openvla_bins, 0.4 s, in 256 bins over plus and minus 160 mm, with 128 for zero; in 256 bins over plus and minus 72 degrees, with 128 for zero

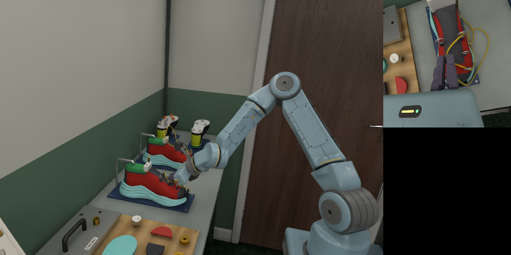R -71 180 1014, -78 43 45, 32 -34 88, 4. Camera 630, 7 -94 -33

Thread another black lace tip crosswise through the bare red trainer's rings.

128 116 139 118 136 115 0
